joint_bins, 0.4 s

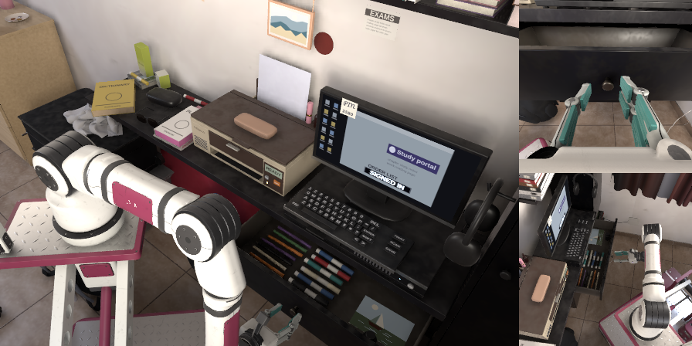R joints 127 80 -14 94 95 81 7, 90 -479 694, 65 -66 -38, -71 -70 1, 48. Torso joints 387. Camera -439 -360 1675, 74 -7 -67, -9 -100 1

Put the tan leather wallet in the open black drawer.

107 77 110 188 121 109 102 111 128
